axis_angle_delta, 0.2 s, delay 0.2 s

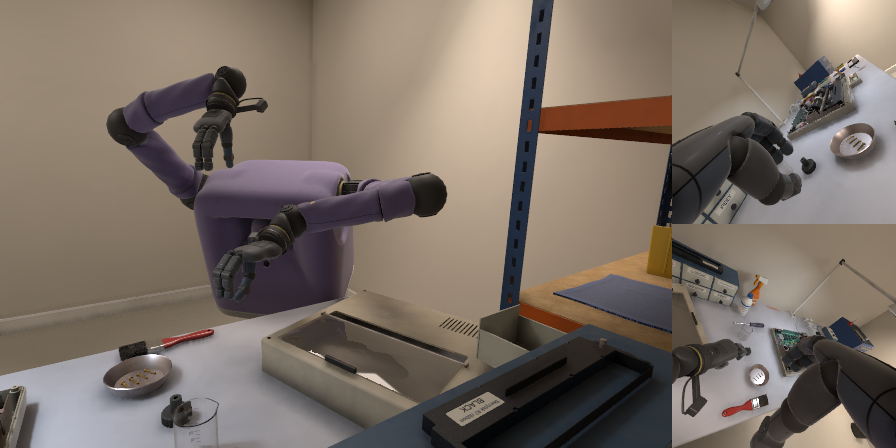R 477 8 368, 0 0 -100, 100 0 0, 83, tips 17 -11 104, 26 92 107, 7 92 107. L 599 100 137, 45 -12 -88, -86 19 -47, 24, tips 17 -22 105, 26 -61 106, 7 -61 106. Camera 1187 416 390, -96 -21 -18, -21 98 2

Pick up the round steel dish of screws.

right position: 0.0 0.0 0.0
left position: 1.3 -7.2 -4.2; rotation: -0.19 -0.94 -0.29 4.1; gripper: 1.4; thumb: -0.1 -0.2 0.0; index: 0.0 0.4 -0.1; middle: 0.0 0.3 0.0
